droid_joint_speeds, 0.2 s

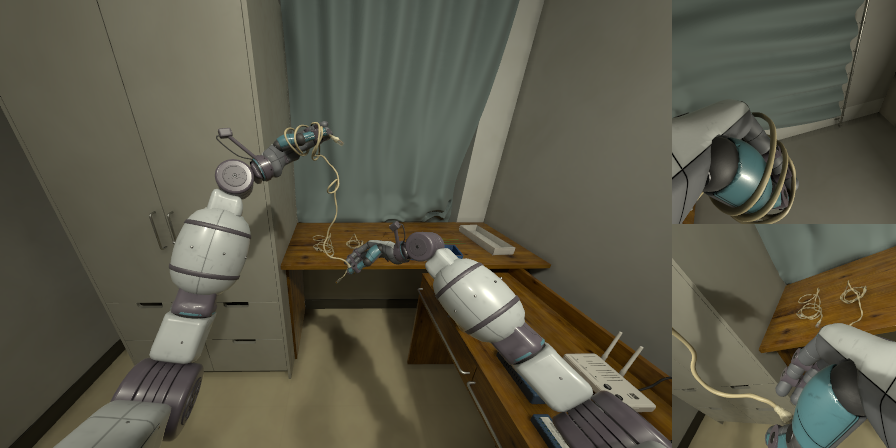R joints 64 32 -34 91 70 -61 54, 824 -53 344, -11 82 -57, 99 2 -15, 36, tips 22 30 153, 30 86 155, 6 86 154. L joints 70 14 -11 96 81 -43 76, 805 33 769, -8 -91 41, -100 9 0, 0, tips 14 -49 154, 30 -59 154, 5 -62 155. Torso joints 519. Base. Head 0 23. Camera 179 0 769, 92 0 -39, 0 -100 0

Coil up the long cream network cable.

[-0.06, 0.01, 0.04, 0.05, -0.04, 0.00, 0.29, 0.70, 0.000, 0.000, 0.000, 0.000, 0.000, 0.000, 0.000, 0.000, 0.000, 0.00, 0.00, 0.00, 0.00, 0.00, 0.00, 0.00, 1.00, 0.000, 0.000, 0.000, 0.000, 0.000, 0.000, 0.000, 0.000, 0.000, 0.000, 0.000, 0.000, 0.00, 0.00, 0.00]
